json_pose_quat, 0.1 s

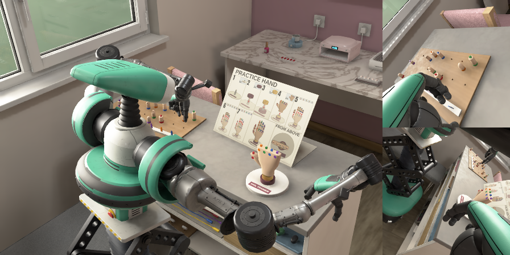R 330 -529 175, 1 0 -100, -6 100 0, 65, tips 15 7 124, 24 87 126, 7 87 125, -10 41 66, -21 39 60. L 441 232 134, 0 -1 -100, -34 -94 1, 39, tips 15 -20 125, 23 -74 125, 6 -73 125, -10 -40 66, -21 -40 59. Base. Camera -523 -998 1037, 54 66 -52, 75 -65 -5
{"right": {"position": [0.330, -0.529, 0.175], "rotation": [0.006, -0.032, 0.999, 0.002], "gripper": 0.065, "thumb": [0.015, 0.007, 0.124], "index": [0.024, 0.087, 0.126], "middle": [0.007, 0.087, 0.125], "ring": [-0.010, 0.041, 0.066], "little": [-0.021, 0.039, 0.060]}, "left": {"position": [0.441, 0.232, 0.134], "rotation": [0.005, 0.985, -0.175, 0.000], "gripper": 0.039, "thumb": [0.015, -0.020, 0.125], "index": [0.023, -0.074, 0.125], "middle": [0.006, -0.073, 0.125], "ring": [-0.010, -0.040, 0.066], "little": [-0.021, -0.040, 0.059]}, "base": [0.000, 0.000, 0.000]}

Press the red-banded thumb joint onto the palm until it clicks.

{"right": {"rotation": [0.006, -0.032, 0.999, 0.001], "gripper": 0.066, "middle": [0.007, 0.088, 0.125], "little": [-0.021, 0.039, 0.059]}, "left": {"position": [0.448, 0.289, 0.120], "rotation": [0.001, 0.994, -0.106, -0.002], "thumb": [0.015, -0.019, 0.125], "index": [0.023, -0.075, 0.126], "middle": [0.007, -0.073, 0.125]}}
